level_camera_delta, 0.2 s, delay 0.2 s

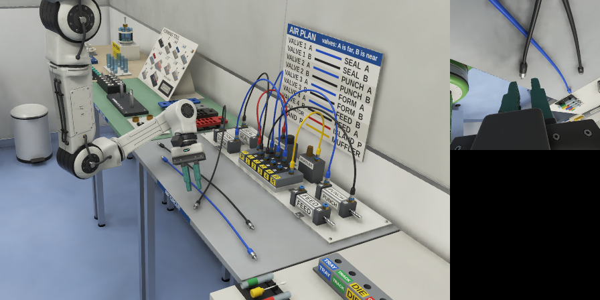R -54 706 1259, 22 83 -50, 97 -24 3, 20. Base. Camera 1615, 2 42 91, 100 -5 0

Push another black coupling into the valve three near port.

R510529484491508508500
